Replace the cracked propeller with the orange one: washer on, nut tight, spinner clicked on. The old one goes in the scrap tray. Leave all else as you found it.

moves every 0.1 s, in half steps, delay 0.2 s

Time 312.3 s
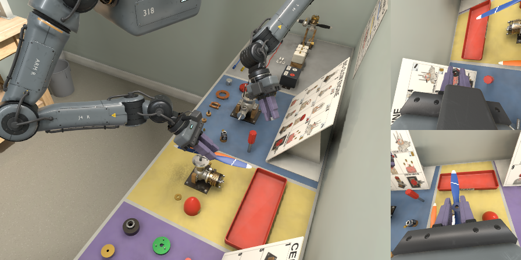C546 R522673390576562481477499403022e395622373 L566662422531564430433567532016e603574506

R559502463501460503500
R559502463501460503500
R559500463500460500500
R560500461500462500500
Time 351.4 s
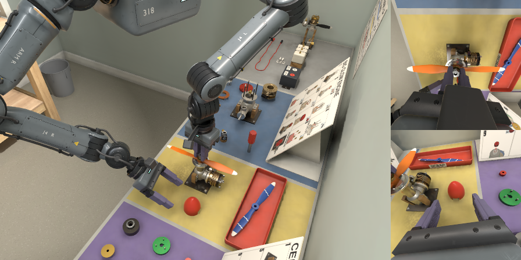C546 R489700372577559477471500404076e384607367 L508682398500600500567500426016e558573433

L499500497500600500500e498504499
L499500497500600500500
L498500499499600502500
L498500499500592500500
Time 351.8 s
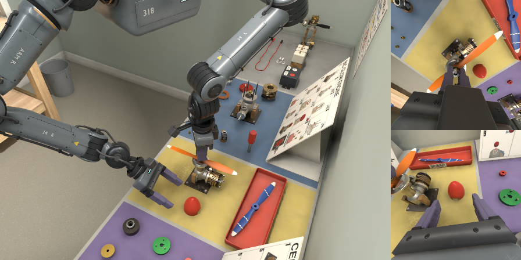C546 R489700372577559477471500404076e384607367 L508682398500600500498500400016e557572433

L498500499500558500500
hold
hold
hold
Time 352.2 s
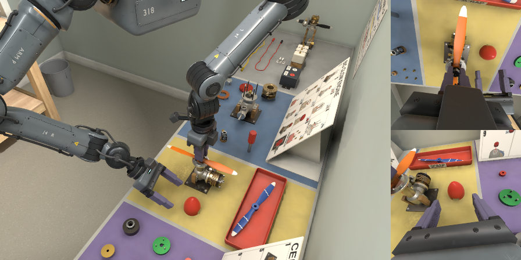C546 R489700372577559477471500404076e384607367 L508682398500600500446500416016e555567432

L498500499500500500510
hold
hold
hold
L502500501
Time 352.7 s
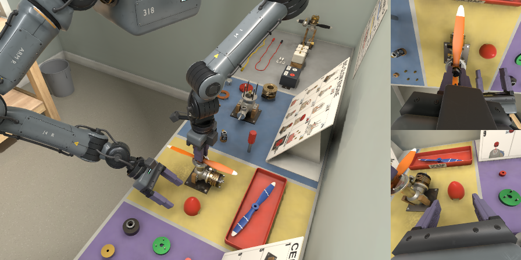C546 R489700372577559477471500404076e384607367 L507682397500600500446500416026e555567431

hold
L502500501500478500500
L500500500500436500500
L500500500500408500500
L500500500500402500500
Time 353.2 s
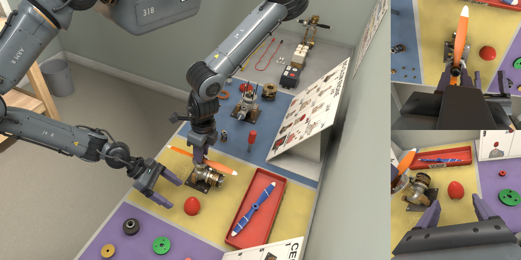C546 R489700372577559477471500404076e384607367 L507682398500600500467500406026e556570432

L501500498500402500500
L500500500500402500500
L500500500500400500500
L500500500498400499500
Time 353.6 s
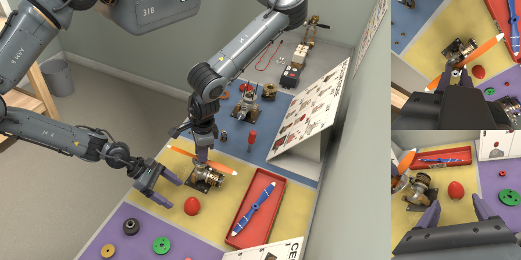C546 R489700372577559477471500404076e384607367 L508682397500600500540501408026e560577435

L500500500498400499500
L500500500500400500500e504524508
L500502500500400500500e499510502
L500500500500400500500e498502499
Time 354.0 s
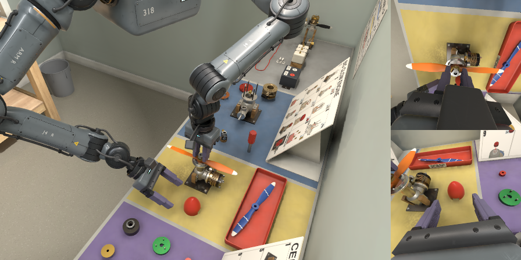C546 R489700372577559477471500404076e384607367 L508682397500600500592500462026e561584438

L500500500500400500500e498502499
L500500500500402500500e499494497
L500500500500402500500
L500500500500400500500e500500500
